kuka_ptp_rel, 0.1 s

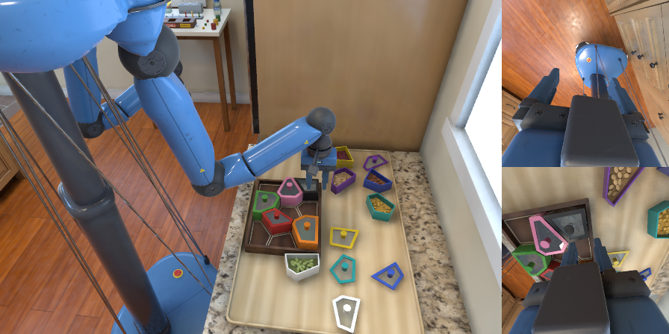R joints 21 5 110 0 -114 -66, 430 -351 104, 2 0 -100, 71 -70 1, 33. L joints 0 -20 131 0 -111 0, 300 216 87, 0 0 -100, 0 -100 0, 94. Torso joints 831. Base. Camera -165 -874 882, 42 61 -67, 79 -61 -5

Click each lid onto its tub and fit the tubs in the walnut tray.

R: PTP_REL {A1 3.59, A2 1.04, A3 -2.47, A4 -0.09, A5 0.87, A6 -0.19}
L: PTP_REL {A1 0.09, A2 -0.02, A3 0.00, A4 0.02, A5 0.02, A6 -0.09}
